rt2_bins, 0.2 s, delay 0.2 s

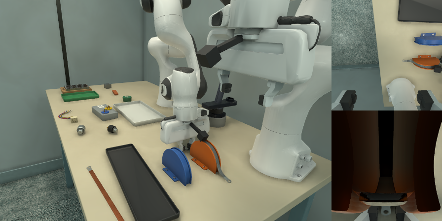R 265 147 13, -1 15 -99, 100 6 0, 22. L 363 451 308, 0 0 -100, 0 -100 0, 80. Camera 676 716 404, -46 -82 -34, -88 48 3

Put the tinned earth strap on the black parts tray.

0 128 128 134 128 128 128 229 128 128 128 128 128 128 0
